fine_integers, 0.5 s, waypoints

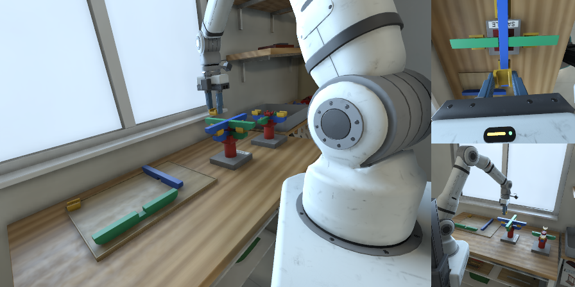R 420 -360 232, 1 0 -100, -95 32 -1, 33. Base. Camera 150 319 371, 36 -87 -35, -93 -35 -11
41976,-36048,23166,-18209,25478,-105,3321,0,0,0

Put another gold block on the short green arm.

31960,-53712,22460,-17484,26123,-111,50,4,-2,-1
